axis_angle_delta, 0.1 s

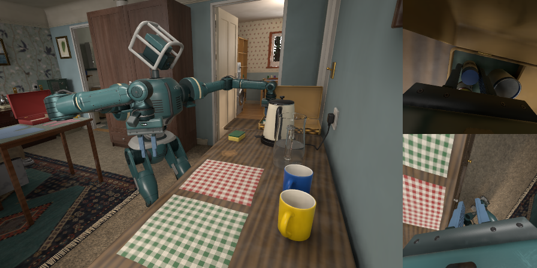R 462 -290 132, 1 0 -100, -57 -82 -1, 25. L 312 685 51, -6 11 -99, 91 42 -1, 38. Base. Camera 1073 -568 413, -73 61 -32, 65 76 -4

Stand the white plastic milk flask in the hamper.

right position: 0.0 0.0 0.0
left position: 0.0 0.0 0.0; gripper: 4.8
base: 0.0 0.0 0.0
